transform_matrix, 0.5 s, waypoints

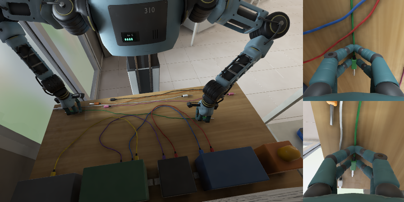R 158 -413 20, 0 0 -100, 100 7 0, 0, tips 19 -2 130, 19 8 130, -19 12 130, -19 -11 130. L 309 265 21, 0 1 -100, -98 22 0, 0, tips 19 5 132, 19 -4 132, -19 -10 130, -19 13 130. Base. Camera 635 -18 674, -59 5 -81, 13 99 -4
right matrix: -0.070 0.998 -0.002 0.158 0.998 0.070 -0.004 -0.413 -0.004 -0.002 -1.000 0.020; gripper: 0.000; thumb: 0.019 -0.002 0.130; index: 0.019 0.008 0.130; middle: -0.019 0.012 0.130; ring: -0.019 -0.011 0.130
left matrix: -0.217 -0.976 -0.002 0.309 -0.976 0.217 0.006 0.265 -0.005 0.003 -1.000 0.021; gripper: 0.000; thumb: 0.019 0.005 0.132; index: 0.019 -0.004 0.132; middle: -0.019 -0.010 0.130; ring: -0.019 0.013 0.130
base: 0.000 0.000 0.000

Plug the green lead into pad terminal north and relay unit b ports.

right matrix: -0.233 0.972 -0.003 0.157 0.972 0.233 -0.006 -0.420 -0.005 -0.004 -1.000 0.066; thumb: 0.019 0.022 0.113; index: 0.019 -0.029 0.102; middle: -0.019 -0.026 0.104; ring: -0.019 0.026 0.104
left matrix: -0.053 -0.982 -0.180 0.197 -0.999 0.053 0.006 0.271 0.004 0.180 -0.984 0.056; thumb: 0.019 -0.023 0.112; index: 0.019 0.037 0.097; middle: -0.019 0.028 0.103; ring: -0.019 -0.025 0.104
